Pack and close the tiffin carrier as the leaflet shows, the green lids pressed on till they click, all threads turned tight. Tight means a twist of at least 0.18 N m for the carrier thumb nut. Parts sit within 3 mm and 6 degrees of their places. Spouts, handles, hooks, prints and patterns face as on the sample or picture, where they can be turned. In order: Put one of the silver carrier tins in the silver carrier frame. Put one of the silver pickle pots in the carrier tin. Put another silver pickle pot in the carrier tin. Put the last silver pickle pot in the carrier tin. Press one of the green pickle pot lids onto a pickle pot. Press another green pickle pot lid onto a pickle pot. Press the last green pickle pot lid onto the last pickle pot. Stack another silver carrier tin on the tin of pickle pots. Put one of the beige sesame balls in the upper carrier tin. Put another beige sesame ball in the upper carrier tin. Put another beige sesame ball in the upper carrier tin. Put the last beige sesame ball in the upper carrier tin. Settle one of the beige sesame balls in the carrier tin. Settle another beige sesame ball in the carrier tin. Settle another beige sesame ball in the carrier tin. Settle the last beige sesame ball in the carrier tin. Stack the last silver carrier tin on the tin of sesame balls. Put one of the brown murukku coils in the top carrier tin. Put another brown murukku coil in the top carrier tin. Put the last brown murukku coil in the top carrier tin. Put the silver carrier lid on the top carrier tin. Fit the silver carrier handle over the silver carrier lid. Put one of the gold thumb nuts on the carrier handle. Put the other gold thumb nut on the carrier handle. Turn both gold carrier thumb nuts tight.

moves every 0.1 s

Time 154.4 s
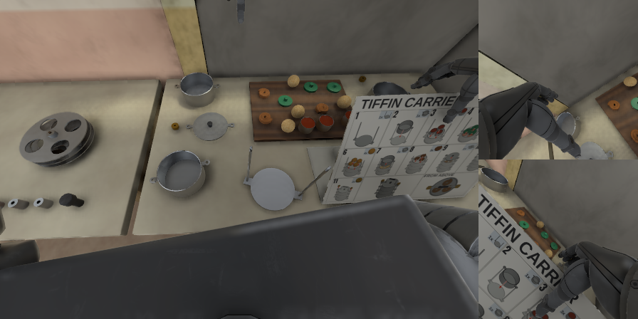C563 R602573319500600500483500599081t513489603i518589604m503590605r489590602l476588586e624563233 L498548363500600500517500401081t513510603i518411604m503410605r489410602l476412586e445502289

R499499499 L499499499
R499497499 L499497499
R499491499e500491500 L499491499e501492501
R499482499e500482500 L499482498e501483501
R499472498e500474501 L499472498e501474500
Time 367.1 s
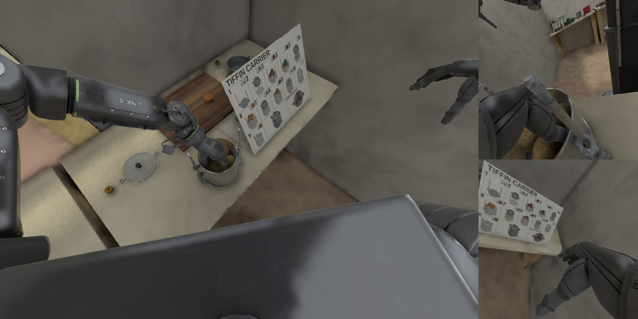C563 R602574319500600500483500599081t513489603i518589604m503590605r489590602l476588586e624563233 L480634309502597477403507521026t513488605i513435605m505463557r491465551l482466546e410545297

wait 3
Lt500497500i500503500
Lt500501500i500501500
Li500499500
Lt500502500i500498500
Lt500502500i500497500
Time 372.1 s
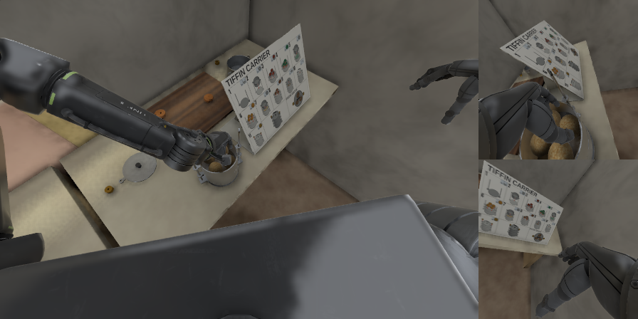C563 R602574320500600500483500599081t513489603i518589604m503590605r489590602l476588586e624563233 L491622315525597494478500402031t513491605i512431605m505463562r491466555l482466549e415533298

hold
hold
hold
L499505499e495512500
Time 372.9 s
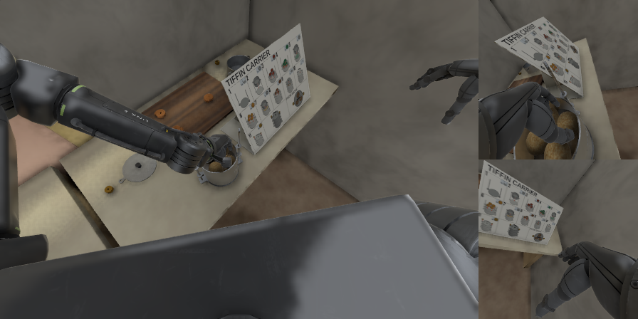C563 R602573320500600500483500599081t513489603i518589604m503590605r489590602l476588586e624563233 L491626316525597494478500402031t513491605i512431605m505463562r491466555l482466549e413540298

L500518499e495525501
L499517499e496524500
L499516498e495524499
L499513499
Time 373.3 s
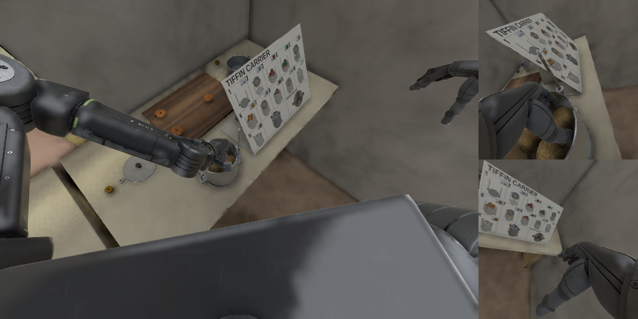C563 R602574320500600500483500599081t513489603i518589604m503590605r489590602l476588586e624563233 L491632316525597494478500402031t513491605i512431605m505463562r491466555l482466549e411548298

L499509499
L499506499
hold
L500502499
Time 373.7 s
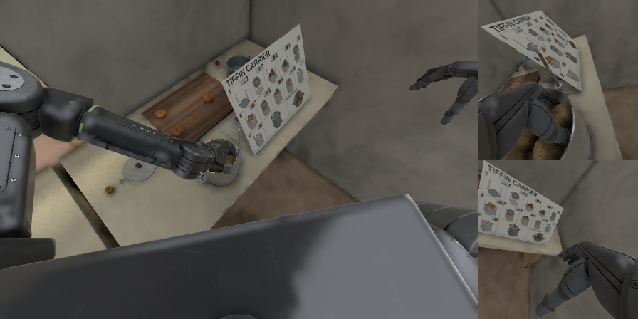C563 R602574320500600500483500599081t513489603i518589604m503590605r489590602l476588586e624563233 L491634316525597494478500402031t513491605i512431605m505463562r491466555l482466549e410552298

hold
hold
L499500499
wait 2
Lt500496500i500505500l501501501
hold
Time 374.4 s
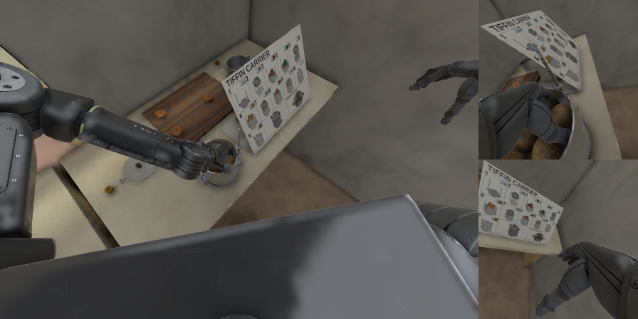C563 R602574320500600500483500599081t513489603i518589604m503590605r489590602l476588586e624563233 L491634316525597494478500402029t513490605i512433605m505463562r491466555l482467549e410552298

Lt500496500i500505500
Lt500498500i500502500
Lt500495499i501505499m500500498r500500498l500500499
Lm500500497l500500498
Lt500494499i501506499r500500497
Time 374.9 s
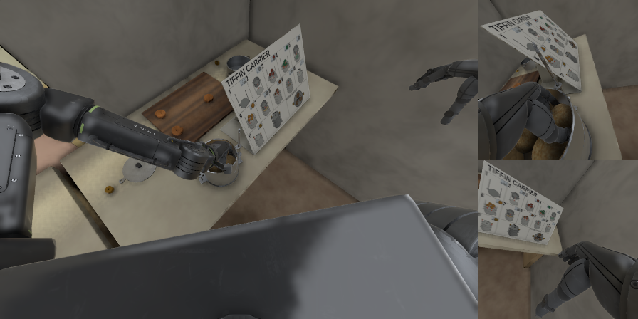C563 R602574320500600500483500599081t513489603i518589604m503590605r489590602l476588586e624563233 L491635316525597494478500402027t513489604i513435605m505463560r491467554l482467549e410552298

Lm500500497l500500498
Li500505500r500500498l500500498
Lm500500498r500499498
hold
Lm500500499l500499499
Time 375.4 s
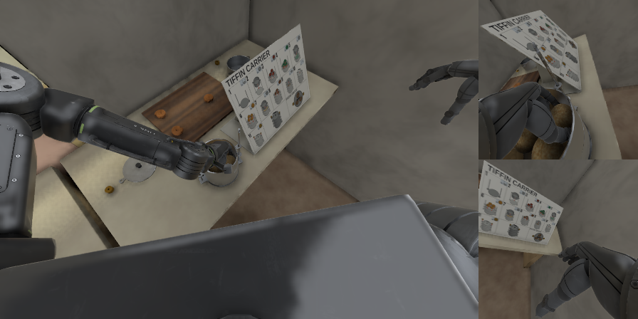C563 R602574320500600500483500599081t513489603i518589604m503590605r489590602l476588586e624563233 L491635316525597494478500402027t513488604i513435605m505463557r492466551l482466546e410552298

hold
hold
L499499498
L498499498
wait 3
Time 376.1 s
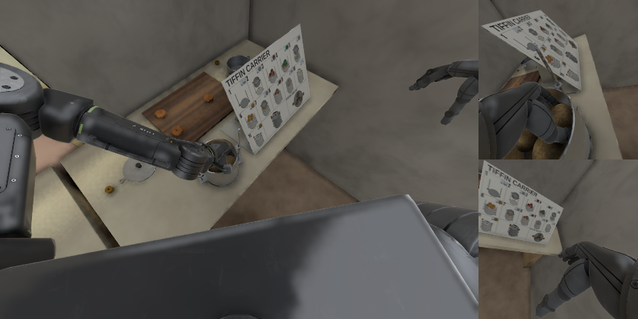C563 R602574320500600500483500599081t513489603i518589604m503590605r489590602l476588586e624563233 L490634315525597494478500402027t513488604i512435605m505463557r492466551l482466546e410552298

hold
Lt500497500i500503500
Lt500501500i500501500
Li500499500
Lt500502500i500498500
Lt500502500i500497500
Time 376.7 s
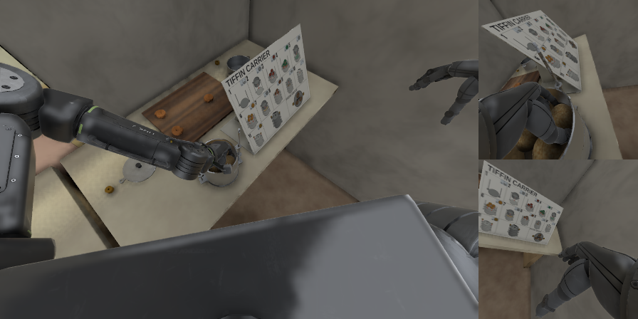C563 R602574320500600500483500599081t513489603i518589604m503590605r489590602l476588586e624563233 L490634315525597494478500402029t512490604i512433605m505463557r492466551l482466546e410552298

hold
Lt500501500i500498500m500500501r500500501l500500501
Lm500500503r500500502
Lm500500504r500501504
Lm500500504r500501503l500500501
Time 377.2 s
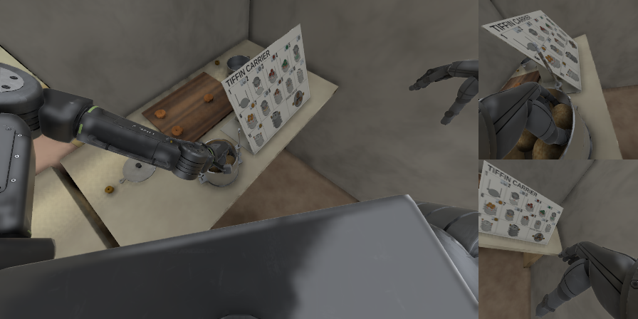C563 R602574320500600500483500599081t513489603i518589604m503590605r489590602l476588586e624563233 L490634315525597494478500402032t512491604i512431605m505463560r492466554l482466547e410552298

Lt500499500r500500502l500500501
Lr500500501l500500501
L499497499m500500501l500500501
L499494499l500500501
L499489499l501501502
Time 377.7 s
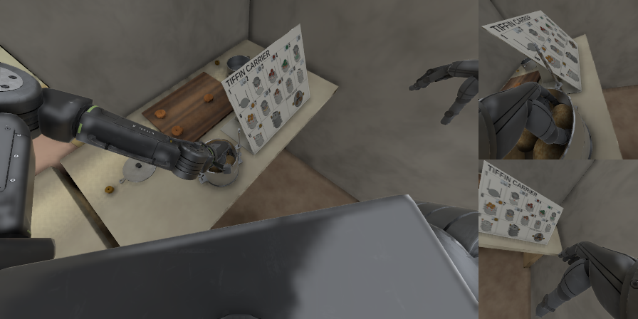C563 R602574320500600500483500599081t513489603i518589604m503590605r489590602l476588586e624563233 L490634315525597494478500402031t512491604i512431605m505463562r492466555l481466548e410551298

L499485498l501501502
L500478498
L500471498e500474498
L499468499
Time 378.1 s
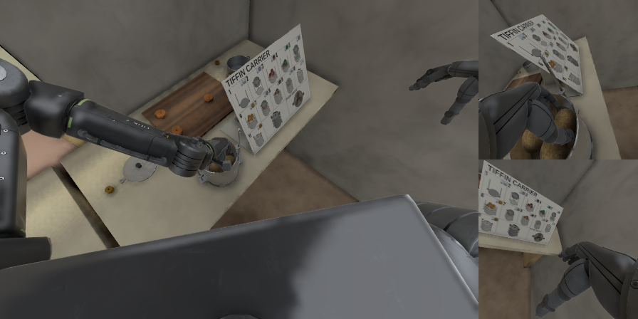C563 R602574320500600500483500599081t513489603i518589604m503590605r489590602l476588586e624563233 L490628315525597494478500402031t512491604i512431605m505463562r492467555l482467550e409547297

L499472499
L499479499
L499486499
L499491499
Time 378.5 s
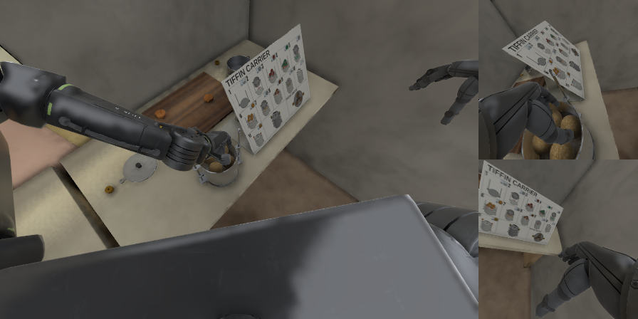C563 R602574320500600500483500599081t513489603i518589604m503590605r489590602l476588586e624563233 L490621315525597494478500402031t512491604i512431605m505463562r492467555l482467550e409540296

L499494499
L500496499
hold
hold
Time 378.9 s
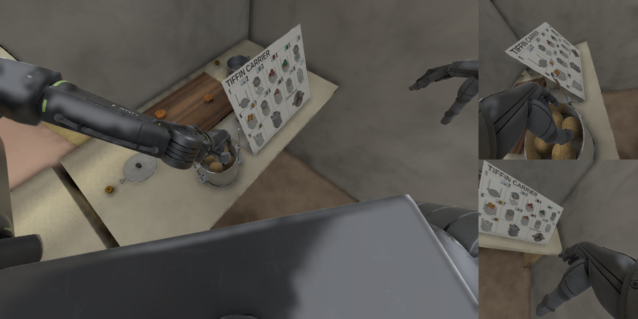C563 R602574320500600500483500599081t513489603i518589604m503590605r489590602l476588586e624563233 L490619315525597494478500402031t512491604i512431605m505463562r492467555l482467550e409539296

L499499499
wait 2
Lt500501500i501499500m500500501
Lt500505501i502494501m499499510
Lt500512501i504487501m499488529
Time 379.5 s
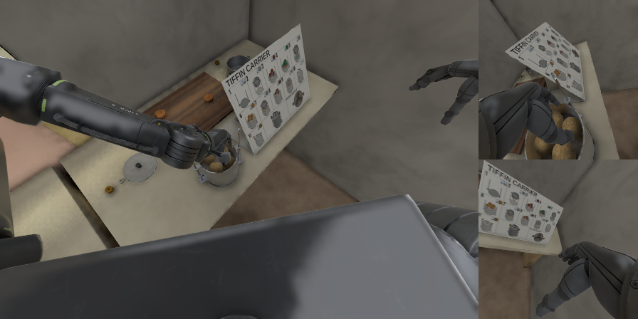C563 R602574320500600500483500599081t513489603i518589604m503590605r489590602l476588586e624563233 L490619315525597494478500402035t512493605i514427606m505464568r492467555l482467550e409539296

Lt500517500i505485500m499463540
Lt500515498i506486498m501451532
Lm501459515
Lm501476502
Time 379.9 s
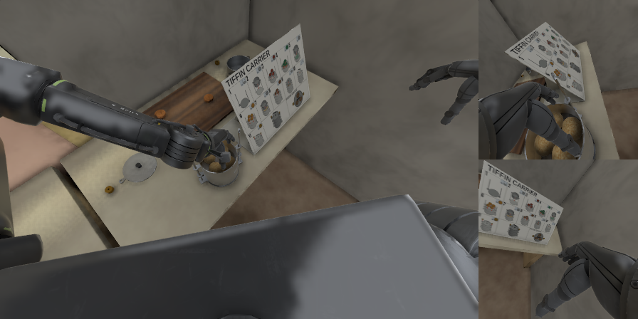C563 R602574320500600500483500599081t513489603i518589604m503590605r489590602l476588586e624563233 L490619315525597494478500402081t512510603i520411604m505416606r492467555l482467550e409539296

hold
hold
L494494501501501500500
L487490506501502501500
